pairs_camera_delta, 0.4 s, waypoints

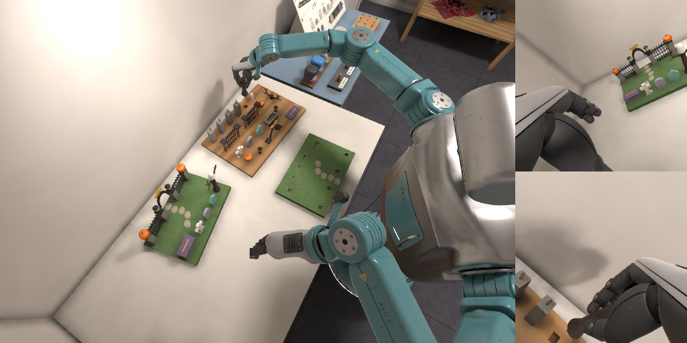R -56 -346 1060, 2 46 89, -85 -46 25, 7, tips 15 34 124, 22 55 126, 4 57 126. L 55 177 602, 2 45 89, 100 -1 -2, 96, tips 15 12 123, 21 -106 124, 4 -106 125. Base. Camera 941, -2 -45 -89

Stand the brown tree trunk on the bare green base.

R: position x=+25 y=+40 z=-59 rotation rx=-0.1 ry=-0.2 rz=-1.0 grip=-7 thumb thumb_x=+2 thumb_y=+11 thumb_z=-4 index index_x=-1 index_y=-7 index_z=-3 middle middle_x=+0 middle_y=-5 middle_z=-2 | L: position x=+0 y=+0 z=+0 | base forward=+0 left=+0 turn_left=+0.0
